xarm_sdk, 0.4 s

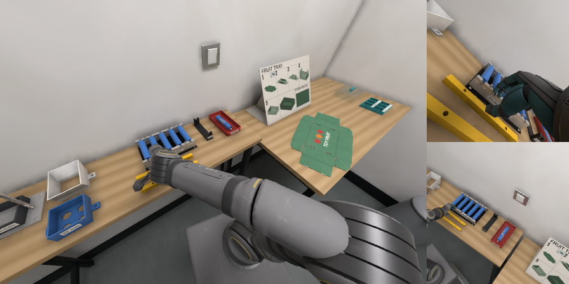R 365 208 57, 27 5 -96, 95 16 28, 28, tips 13 19 104, 18 60 105, 3 60 105. Camera 14 131 479, 64 -24 -73, -35 -94 0
arm.set_servo_cartesian([364.7, 208.4, 57.3, 164.0, -0.2, 99.9])
arm.set_gripper_position(296)
arm.move_thumb(12.7, 19.1, 104.4)
arm.move_index(18.2, 59.9, 105.3)
arm.move_middle(3.4, 59.7, 105.1)

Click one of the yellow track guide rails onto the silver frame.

arm.set_servo_cartesian([367.1, 208.2, 22.0, 164.0, -0.2, 99.9])
arm.set_gripper_position(298)
arm.move_thumb(12.9, 19.6, 104.5)
arm.move_index(18.2, 60.0, 105.3)
arm.move_middle(3.4, 59.6, 105.1)
